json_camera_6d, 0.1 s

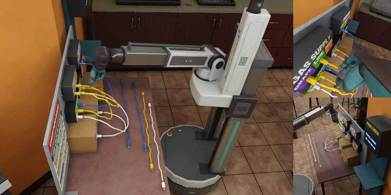R -308 -77 1476, -35 89 30, -9 -35 93, 23, tips 15 29 122, 24 66 123, 6 67 123, -9 31 78, -18 32 70. Base. Camera 2095, 6 -74 -66
{"arm": {"position": [-0.308, -0.077, 1.476], "rotation": [-0.933, -0.299, -0.200, -0.086, -0.354, 0.931], "gripper": 0.023, "thumb": [0.015, 0.029, 0.122], "index": [0.024, 0.066, 0.123], "middle": [0.006, 0.067, 0.123], "ring": [-0.009, 0.031, 0.078], "little": [-0.018, 0.032, 0.070]}, "base": [0.000, 0.000, 0.000]}

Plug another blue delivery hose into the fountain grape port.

{"arm": {"position": [-0.275, -0.098, 1.513], "rotation": [-0.921, -0.374, -0.113, 0.025, -0.345, 0.938], "gripper": 0.023, "thumb": [0.015, 0.029, 0.122], "index": [0.024, 0.066, 0.123], "middle": [0.006, 0.067, 0.123], "ring": [-0.009, 0.031, 0.078], "little": [-0.018, 0.032, 0.070]}, "base": [0.000, 0.000, 0.000]}
